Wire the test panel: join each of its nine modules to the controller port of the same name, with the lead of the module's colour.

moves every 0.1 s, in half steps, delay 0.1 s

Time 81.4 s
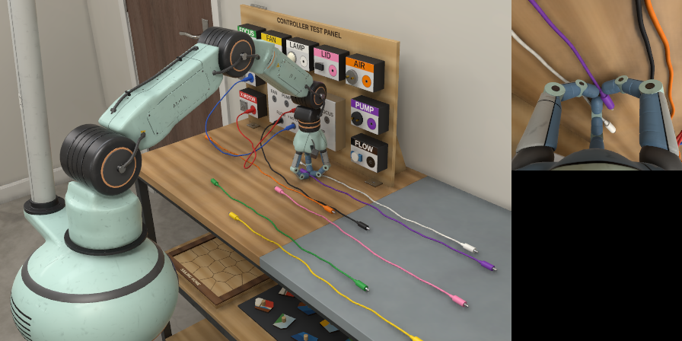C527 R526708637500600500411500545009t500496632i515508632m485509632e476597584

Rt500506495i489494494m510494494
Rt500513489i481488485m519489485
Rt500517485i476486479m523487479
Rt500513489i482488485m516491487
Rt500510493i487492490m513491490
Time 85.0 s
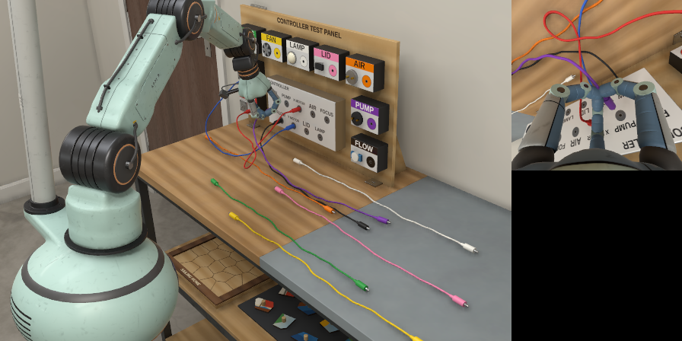C527 R496675674523596517542474587000t500501631i509506631m492506631e450577590

Rt500508494i490493492m510493492
hold
hold
hold
R509492505497500501500
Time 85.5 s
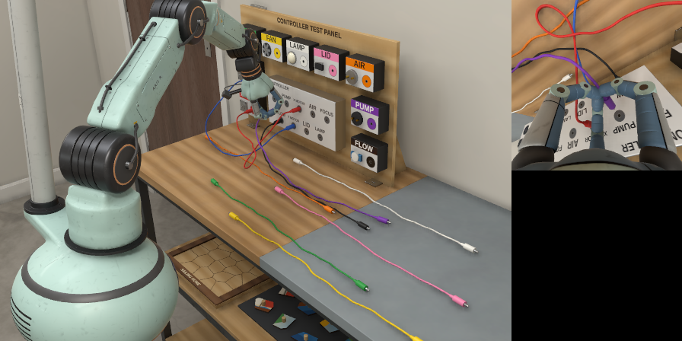C527 R498676675524596518542474587000t500501632i509506632m491506631e451580592

R515484511494498505500
R515486511
R510492509
R508498507
R511504505
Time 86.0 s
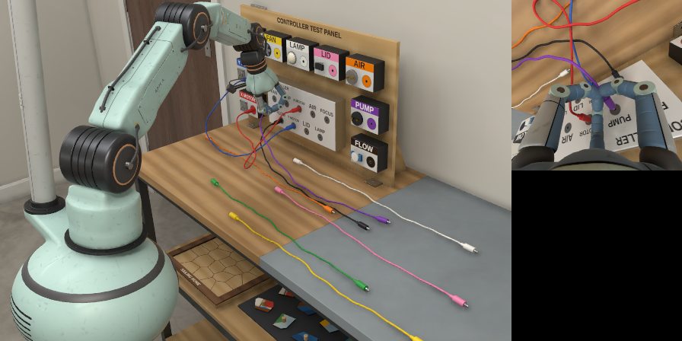C527 R501673677522596515542477588000t500501632i509506632m491506631e453583593

R513504504
R511504504
R507504504
R507502504
R507500504
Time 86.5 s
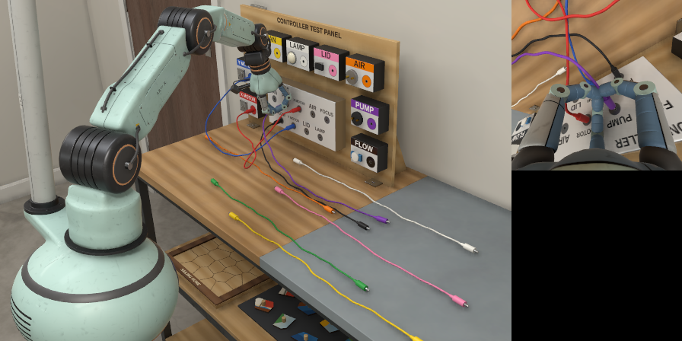C527 R504674678522596515542477588000t500501632i509506632m491506631e454587594

R507500504
R507496504505506497500t500509493i488493491m511492491
R508494502508512494500t500511490i486492488m514491488
R510492503513516492500t500513489i483491486m516490486
R511492504516516490500t500515487i481490483m518489483
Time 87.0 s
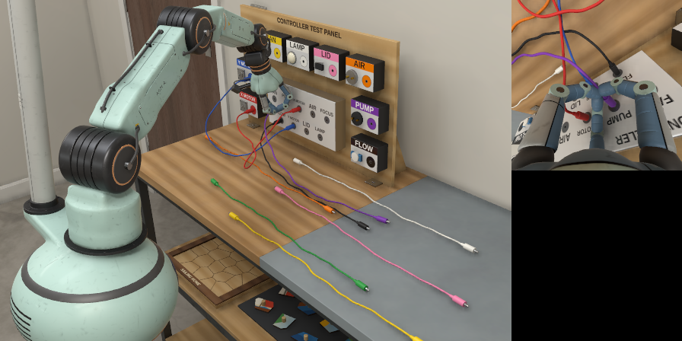C527 R505673679525595518546472584000t500500632i510505631m491506631e454586594

R513494506513514492500t500517485i479489481m520488481
R514496509508510494500t500518483i478488478m522487478
hold
hold
hold
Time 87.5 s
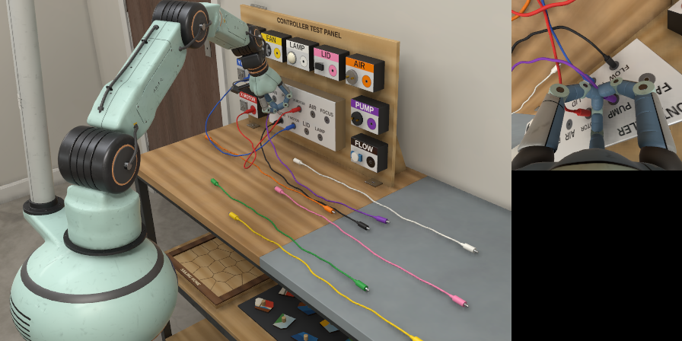C527 R506672680532592523551463578000t500500632i509505631m493505631e452582593

hold
R508500502t500517484i478488479
R506500500t500510490i484491486m514491485
Rt500493498i496498496m501498496
R504498499t500482502i506504501m491504501
R501496498t500481503i508507502m491506502
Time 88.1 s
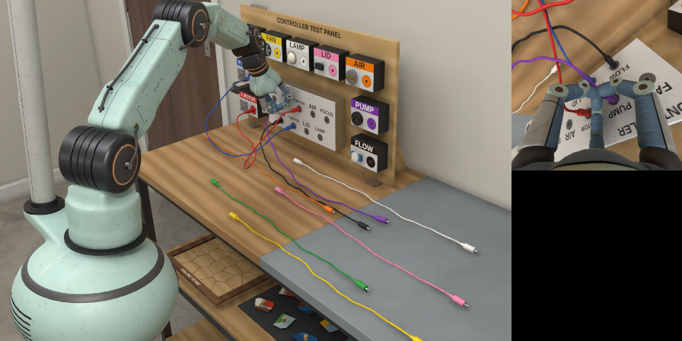C527 R506672680532592523551463578000t500499631i509504631m493504631e452582593

R495494494t500483502i506507503
R488486492i504504501
R481480486t500499499i501501500
R478472476497492501500t500503500i499499500
R480466471495480503500i499499500
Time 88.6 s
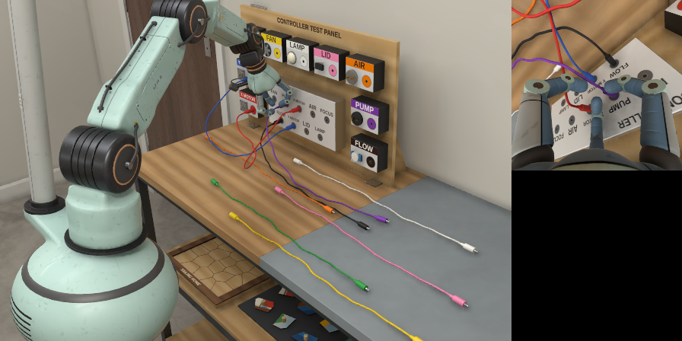C527 R504670678532592523551463577025t500477633i518511633m484509633e451578591

R496472467492464506500t500502500
R511484470489450509500
R525492474487438508500
R535498475485432508500
R537500476484430505500
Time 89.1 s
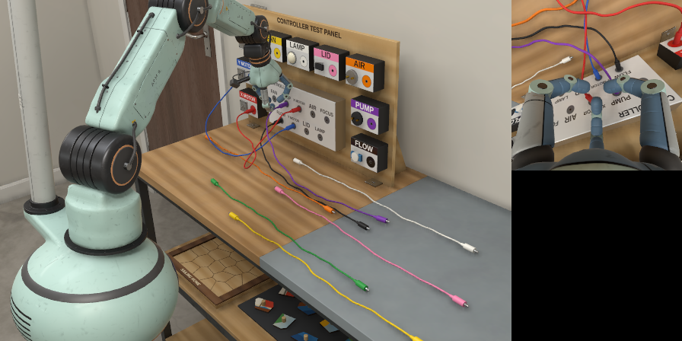C527 R504664670518595525520472594022t500481633i517510633m484509633e454571584

R537500476482428503500
R537502476482428498500
R534508477482428497500
R529520480483430495500
R526534483486430491500
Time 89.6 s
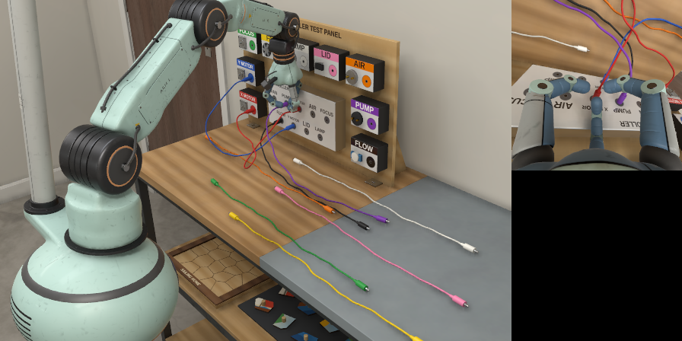C527 R513664663502599515457488589022t500481633i517510633m484509633e463581585

R523558488487432490500m498500500
R519576491485436489500
R512570495488452492500
R503556499493472496500
R495542503494486498500m496506504
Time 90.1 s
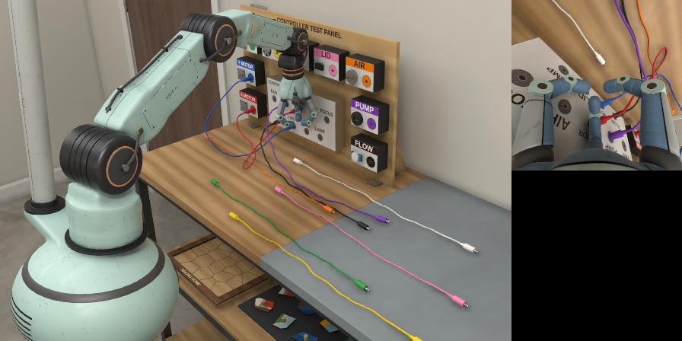C527 R520677659505600506414501551019t500481633i517510633m486503630e467590588

Rm495508505
R488526511m496509504
R488524511m496511504
R488526511m496512504
R489538509486496498500m496513504
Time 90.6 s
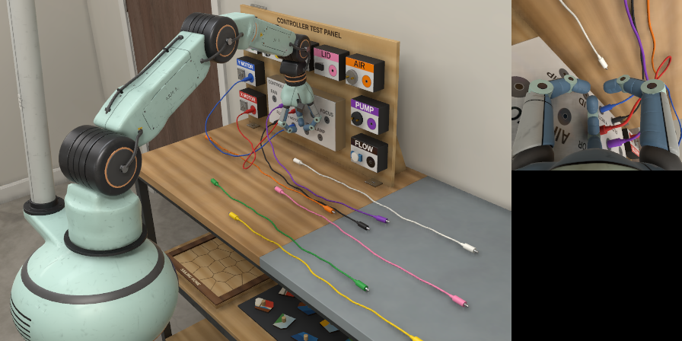C527 R521680658505599509412500547021t500481633i517510633m484502631e468589587

R489554507484496499500m496514503
R488576505482494498500m496515503
R487592507480492498500m498515502
R495574503482494497500m499511500
R499566489487496496500m501503499
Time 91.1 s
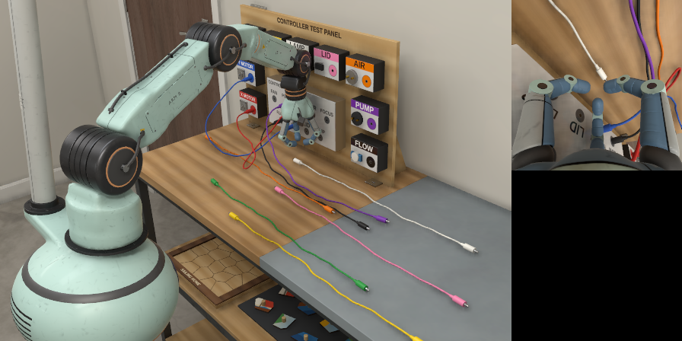C527 R520690657504600506411501545025t500481633i517510633m481513635e469597590

R501560490m502494498
R499554496m502491498
R500542500
R499536496m500496502
R500528494m497500507
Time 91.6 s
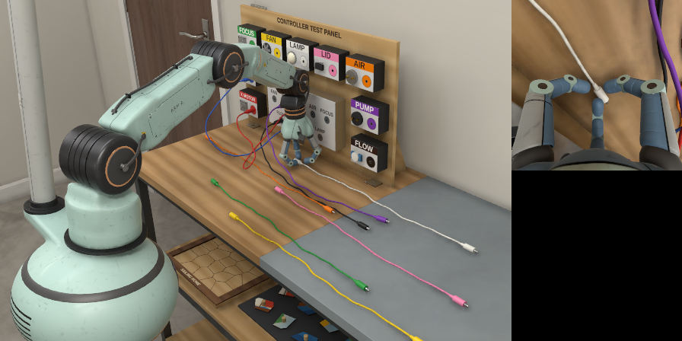C527 R520706656506600500410506542021t500481633i517510633m486509627e470607593

R501516498m498501501
R501518498t500502499i497498500m502499499
Rt500505497i494496497m506497497
Rt500505497i494496497m507496497
Rt500504499i495497499m505497499
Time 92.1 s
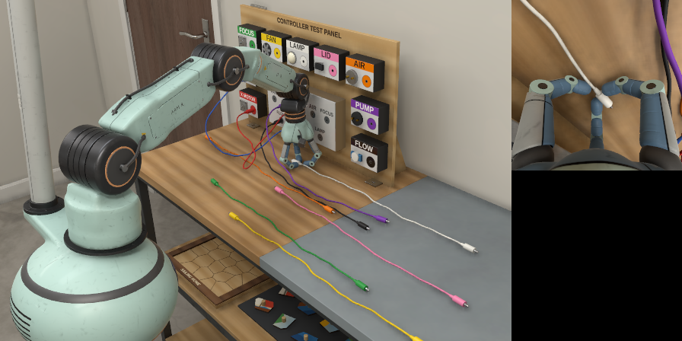C527 R520708656506600499410506542017t500483631i514508629m485508629e470608593

Rt500502500i497498500m503499500
Rt500501501i498499502m502500501
R503514497t500507497i490495496m509495495
R504516493t500513492i483490488m517491488
Rt500515490i480488485m520489484
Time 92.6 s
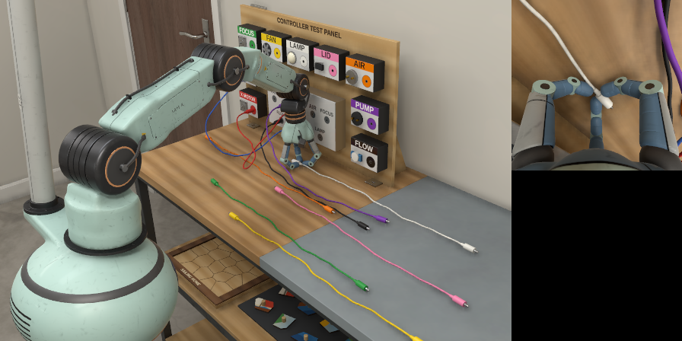C527 R520708656506600499410506542013t500486630i513508628m487506629e470608593

Ri481487486m519492486
Rt500510495i481487487m518496489
R504512499500500500500i481487486
Rt500510494m519496488
Rt500511493i480486485m520496487
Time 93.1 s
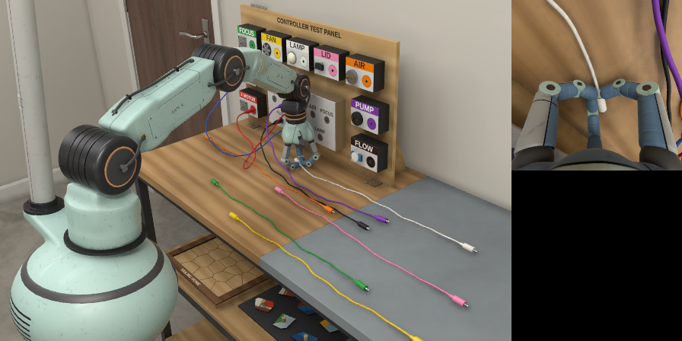C527 R520709655505600499410506542003t500493627i509508628m490499627e470609593

R502514501i480486484m520496486
hold
hold
hold
hold
R501502503500500500500
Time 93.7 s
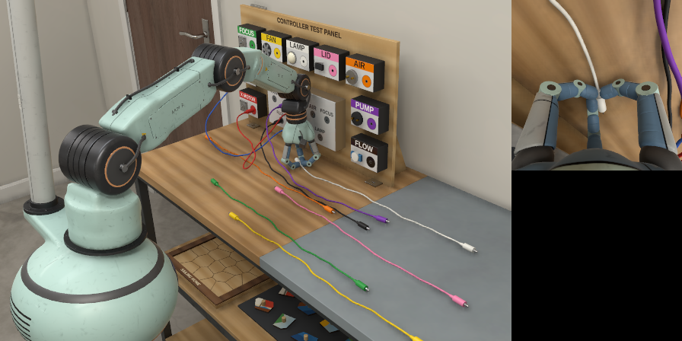C527 R520709655506600499409506542003t500494628i509508628m490499627e470609593

hold
Rt500512491i479485482m521495485
hold
R500500500500500500500
Rt500513491i479485481m522495484
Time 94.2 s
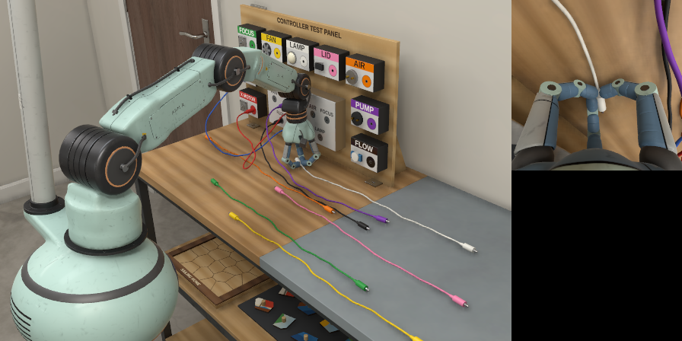C527 R521708655505600498409506542003t500494628i509508629m490498628e470609593

hold
hold
Rt500514489i478484479m523495482
R500500500
hold
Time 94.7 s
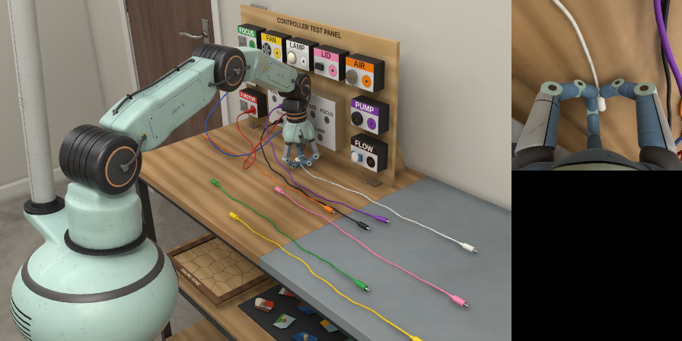C527 R521708655505600498409506542002t500494629i508508630m490498629e470608593

hold
hold
Rt500513490i479485480m520492483
Rt500505495i487490489m512497491
Rt500493501i501498498m499504500
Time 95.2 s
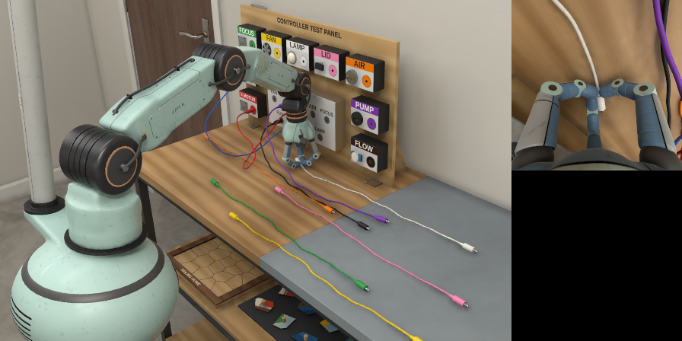C527 R521708655505600498409506542002t500494630i508508631m490497629e470608593

Rt500487503i508502501m492509503
Rt500488503i509503502m491510504
Rt500493502i509503502m492510504
Rm497506502
Ri506502502m499506501
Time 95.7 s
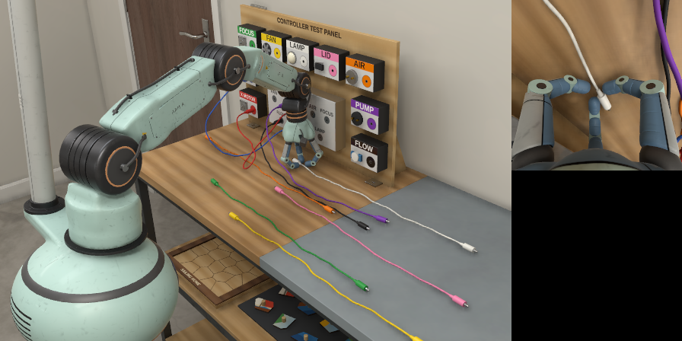C527 R521708655505600499409506542022t500481633i516509632m482507632e470608593

R501508498m501505501
R504516493m501505501
R505520489500502500500
R503520490t500502499i500499501m501500500
Rt500505497i495496498m506495497
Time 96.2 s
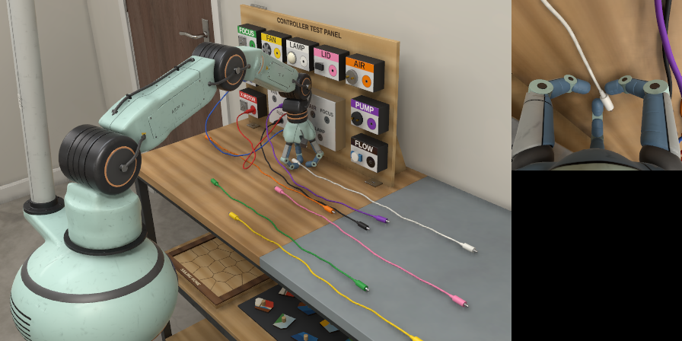C527 R521708654506600499410505543024t500481632i517512630m483512631e471608593

Rt500509496i490492495m511492494
Rt500510495i488491493m513491492
Rt500506498i492494497m508495496
Rt500510496i488492493m512494493
Rt500512494i484490489m516493489
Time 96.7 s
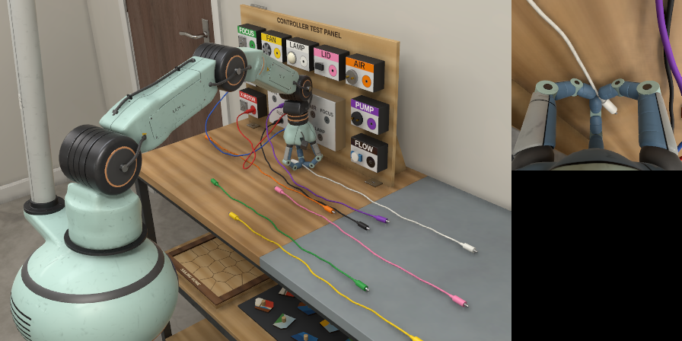C527 R521709654505600499410505543004t500490627i509506626m492503626e471608592

Rt500512493i484490488m516493488
Rt500512493i483490487m517493487
Rt500512493i483489487m518492487
Ri482489487
R502512501t500513492i482489486m518492486
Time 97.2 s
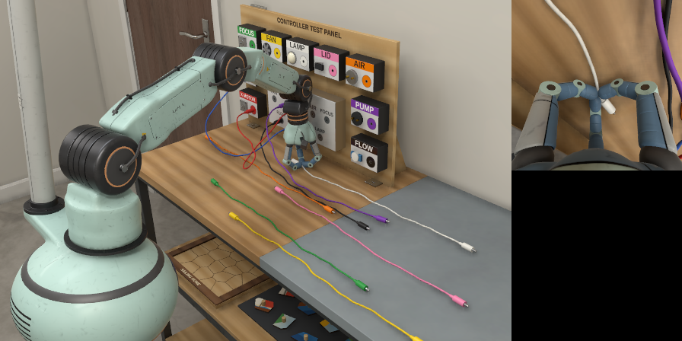C527 R521709653505600499410505543000t500493628i508506627m493502627e471608592

Rt500513491i481488485
R502506501m519491485
R501490503t500513491
R501472503501506498500t500514490i481488484m519491484
R499452497504518501500t500514490
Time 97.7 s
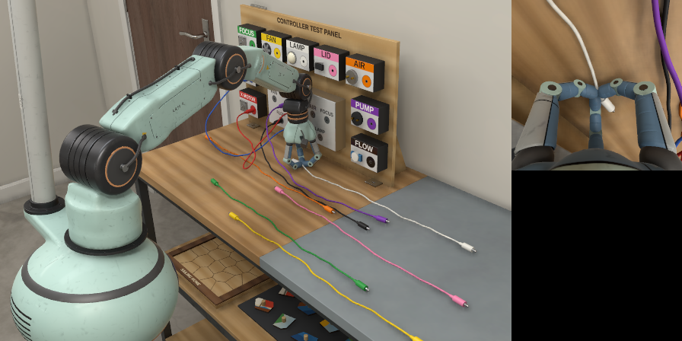C527 R521707654505600499410505543000t500493630i508505629m493502629e471607592

R494450492506532502500t500511493i485490488m516494488
R491460489508548502500t500508496i489493493m512496493
R489474488509560505500t500506496i491494494m510497494
R488482484511566505500t500508495i489493492m512496492
R489486482511568504500t500510492i486491489m514495489
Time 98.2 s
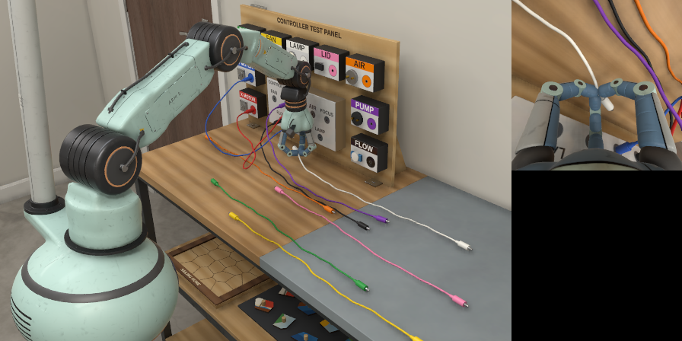C527 R519697651504600504435499576000t500494631i508506631m492502631e470595589

R486488483513568500500t500512491i484490487m517493487
R486488483513568498500t500513489i482488484m519492484
R486488483513568498500t500515487i480487481m521491481
R486488483512568495500t500517486i478486479m523490479
R486488485511568493500
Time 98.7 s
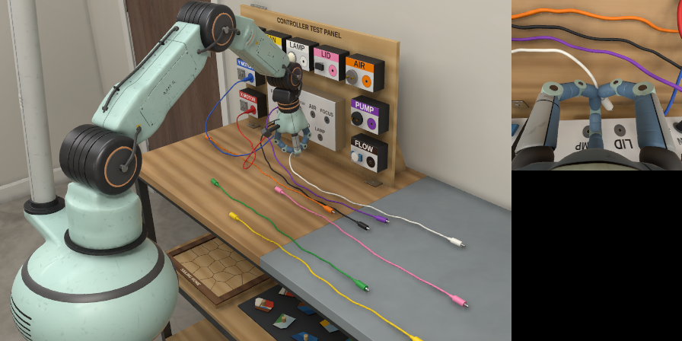C527 R516693647510599513494488599000t500494631i508506631m492501631e467582583

R491490489511564493500m523490478
R499494496509556492500i478486478
R509500505506542494500
R521506515503522497500t500516487i479486480m522490480
R522508515t500513490i483489485m518492485
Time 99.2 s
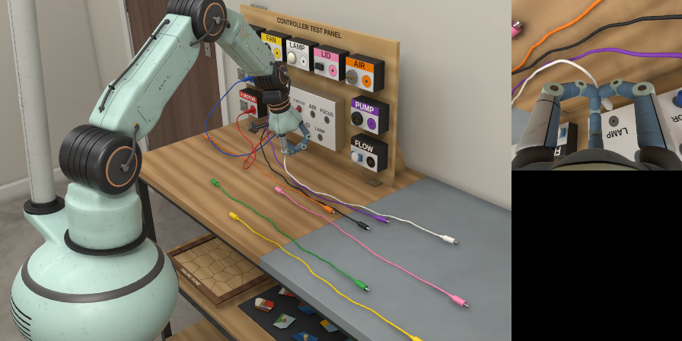C527 R516692646523596512540479589000t500495631i508506631m492501631e462576582

R512506508t500509493i487491490m514495490
R502502501501500498500t500508494i489492492m512496492
hold
hold
hold
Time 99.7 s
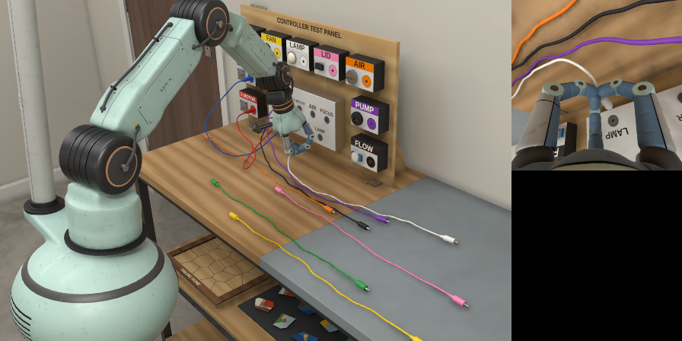C527 R518693647524596512541478588000t500494632i508506632m492501632e463579584

hold
R512490502504496501500
R523480501508494500500
R523480501506494500500
R515488500
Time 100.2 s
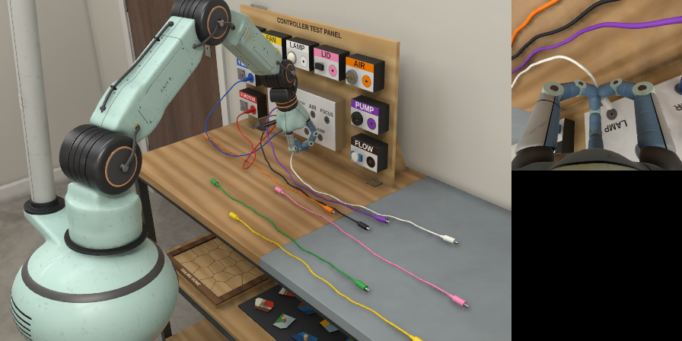C527 R521690648524596516539475589000t500494632i508506632m492501632e464578582

R511496504502500501500
R511504505
R511506504
R510504503
R507502504
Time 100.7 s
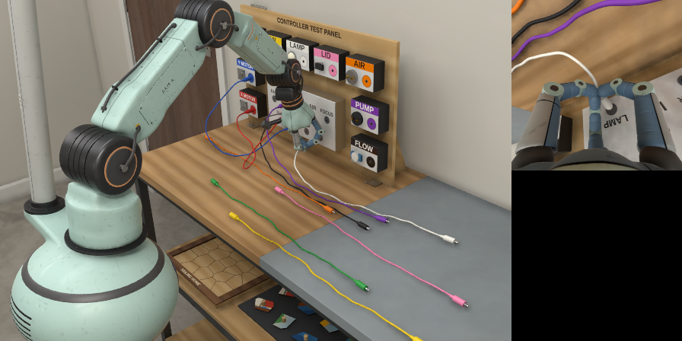C527 R525690649523596517538475589000t500494632i508506632m492501632e466579582

R507502504
R507502504
R507500504
R508496502505508497500
R510492503510516495500t500510493i487492490m514496490
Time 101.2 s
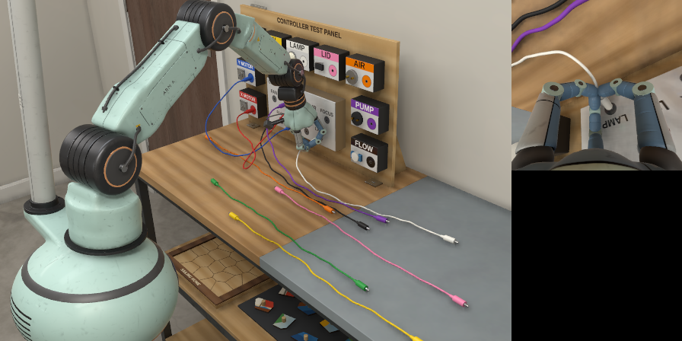C527 R526690650524596518539474588000t500494632i508505632m492501632e467581582

R510490503514522494500t500512491i485490487m516494487
R513490506517524493500t500514489i482489485m518493485
R514492509512518495500
R515496511i482489484
Ri481489483m519493484
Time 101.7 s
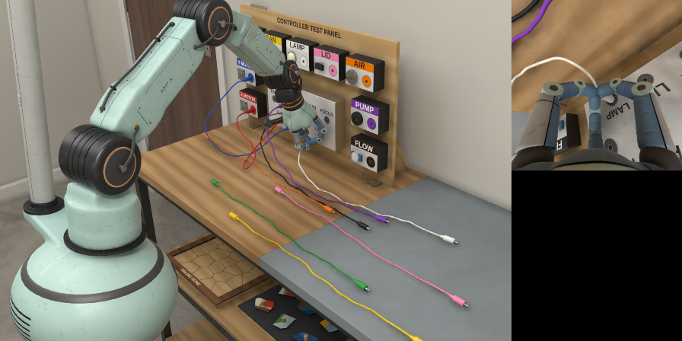C527 R528688650531592523551463578000t500493632i508505632m493501631e466578581

R511500505t500515488i481489482m519493483
Rt500516487i480489481m520492482
Rt500517487
Ri479488480m521492481
Rt500517486i479488479m521492480
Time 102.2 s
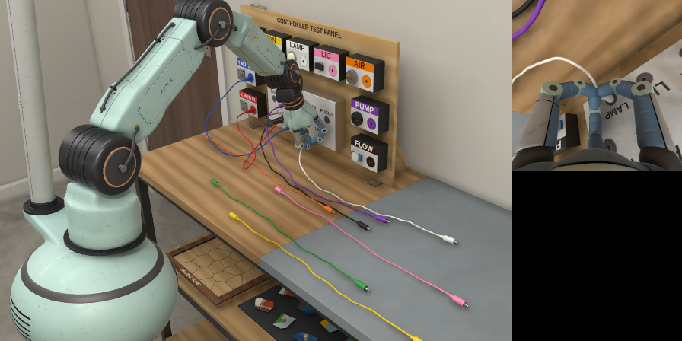C527 R528688651531592523551463578000t500493632i508504632m493500631e466579581

Rt500518486i478488479
Ri478488478m522491479
hold
R508500502t500510491i485492486m514495487
R506500502t500497498i499500496m501503497
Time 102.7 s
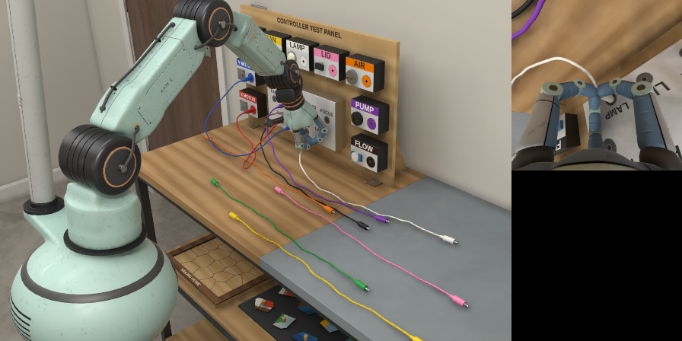C527 R528688651531592523551463578000t500493632i508504632m493500631e466579581

R506500502t500489501i508505500m491508501
R504498499t500488501i509507501m490509502
R499496497t500489502i508507502m491509503
R495494496t500495500i504503501
R488486492t500500501i500500501m497504501
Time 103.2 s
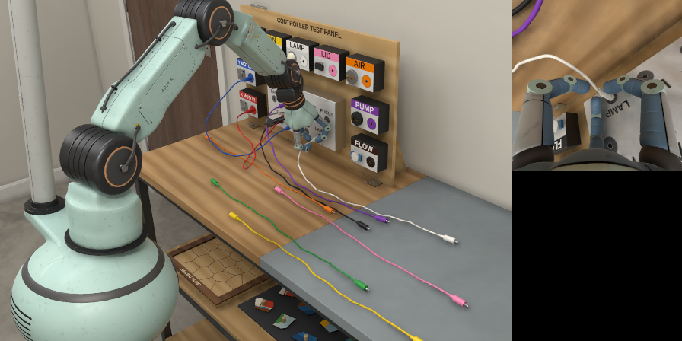C527 R529688650531592523551463577024t500479633i517510632m484509633e466578581

R479478485500498500500t500502500i499499500m499500500
R470470474499490502500m501499500
R463468465497480503500
R464474460494464506500
R469484459491450510500
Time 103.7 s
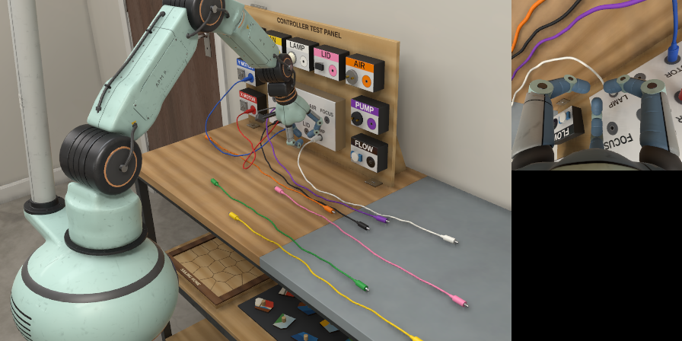C527 R521681644528593525543465583023t500481633i517510633m483510633e462569576

R475492459488440511500
R475496459484432510500
R476498461485430508500
R476500461484428505500
R478500462483428501500
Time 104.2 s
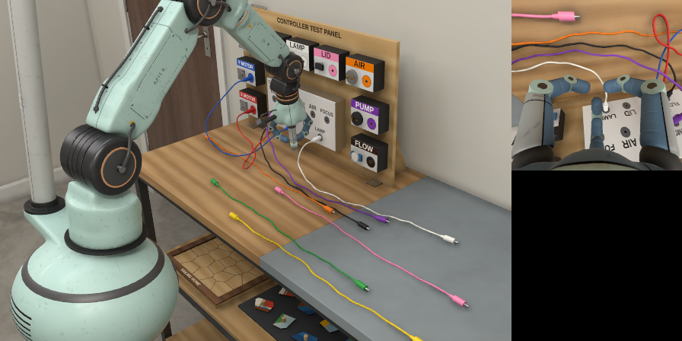C527 R514679634507597524496476597023t500481633i517509633m483510633e463564569

R478500462484428499500
R476500461482432497500
R475500461483432495500
R474502463485432493500
R477508466485438493500
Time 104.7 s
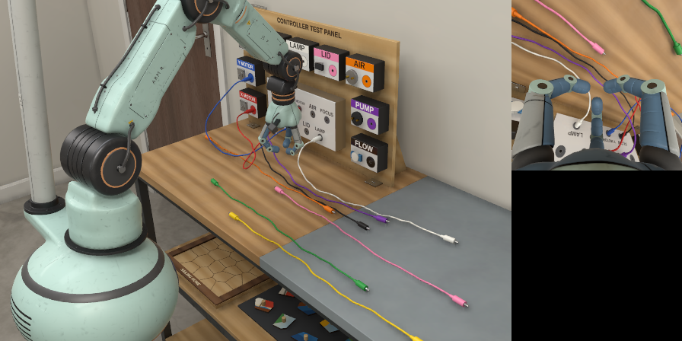C527 R506679622497600508431493572023t500481633i517509633m483510633e462562568

R485516474489456495500
R492522487495474496500
R495516494
R500504500498498499500
R500500500
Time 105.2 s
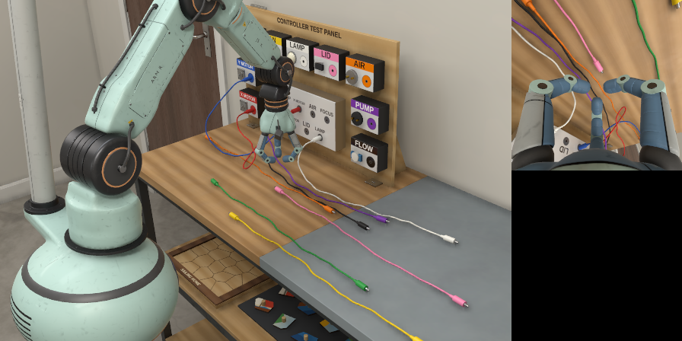C527 R503683617500600501413499549023t500481633i517509633m483510633e461562568

hold
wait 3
R499498502
hold
hold
R501504498
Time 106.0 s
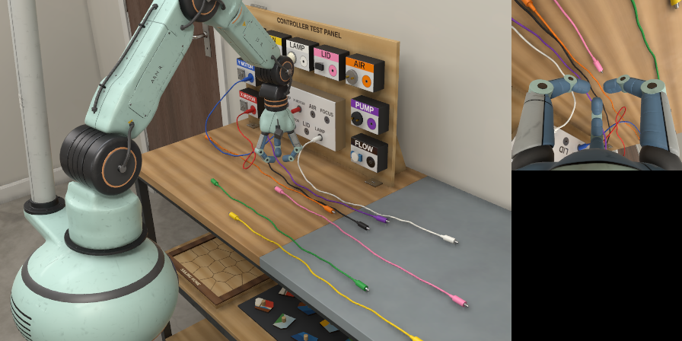C527 R503683617500600500413500549023t500481633i517509633m483510633e461562568

R504522495
R505546489
R510570482500502500500
R512584481
R509576486
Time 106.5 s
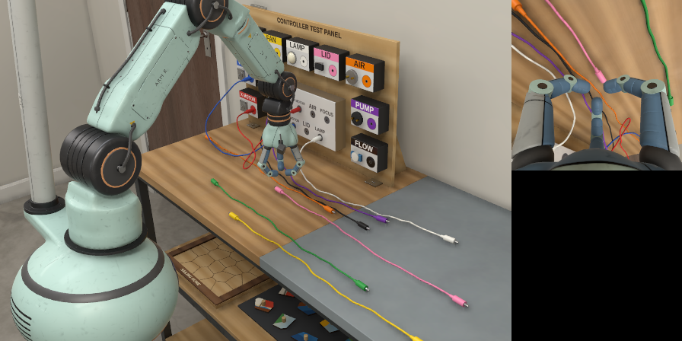C527 R505694614499600500413499550023t500481633i517509633m483510633e464566571

R502558494
R498540499501500498500
R500526500
R500516500
R500508500
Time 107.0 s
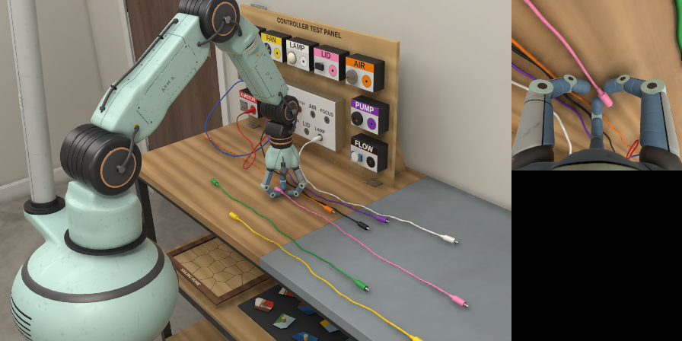C527 R505707613500600500413500550023t500481633i517509633m483510633e469575575

hold
hold
Rt500504500i496498500m504497500
hold
Rt500504500i496498500m504497500
Rt500504500i496498500m504498500
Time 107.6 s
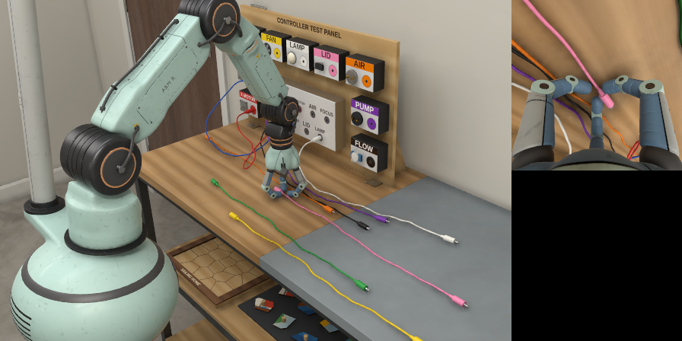C527 R505707613500600501413500550017t500484632i514508632m486508632e470575575

Ri500501500m500500501
Rt500504500m499501500
Rt500504500
Rt500504500
Rt500504501
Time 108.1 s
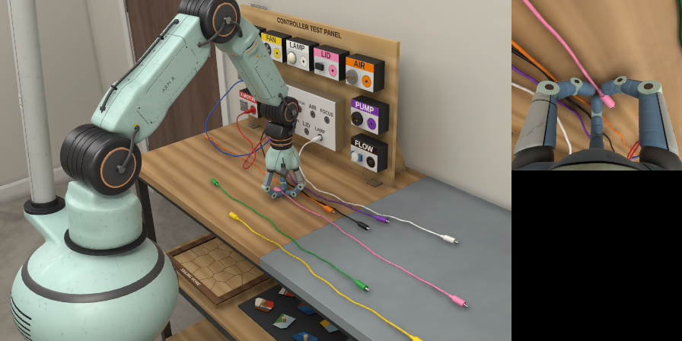C527 R505707613500600501413500550012t500489632i513508632m487507632e470575575

Rt500504501i501500501
Rt500504501
Rt500504500
Rt500505500
Rt500503500
